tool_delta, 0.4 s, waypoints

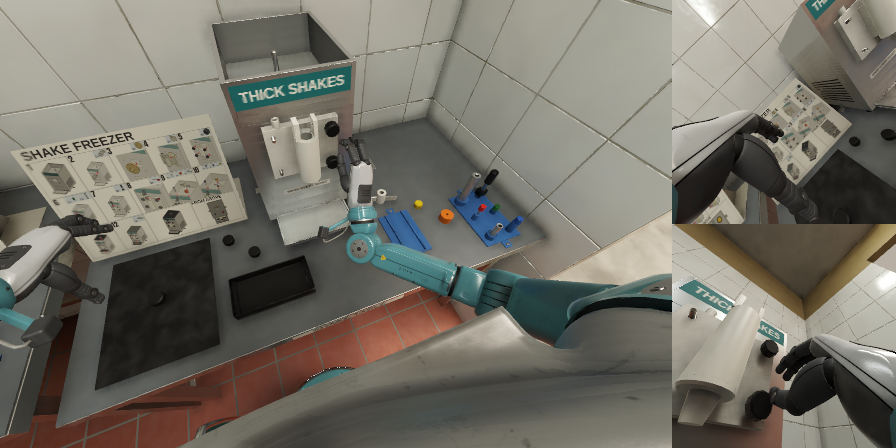R 16 381 464, -35 0 94, 33 -94 12, 22, tips 16 34 122, 24 72 125, 7 71 125. L -394 375 184, -6 95 31, 18 31 -93, 96, tips 15 12 123, 21 -106 124, 4 -106 125. Base. Camera 1344, 0 82 57, 100 0 0

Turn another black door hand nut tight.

R508479502501500499517t494482503i500500500 L500499500 B500500500
